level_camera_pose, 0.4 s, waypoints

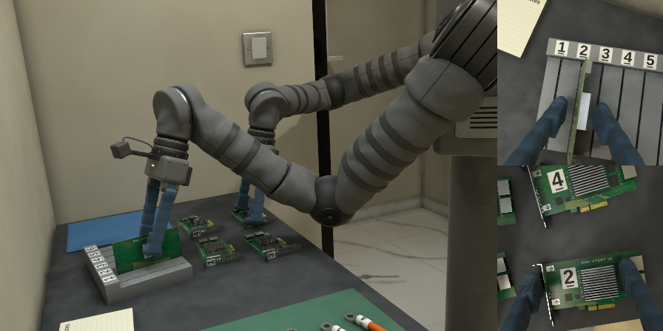R -27 350 985, -23 97 -9, -31 2 95, 93. L -204 314 748, -29 93 -24, -50 7 86, 32. Camera 376, -2 24 97, 100 8 0
R493588496477597491469502595093 L449579437471593476450507586032

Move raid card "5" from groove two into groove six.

R493588496477597491469502595070 L449579437471593476450507586000
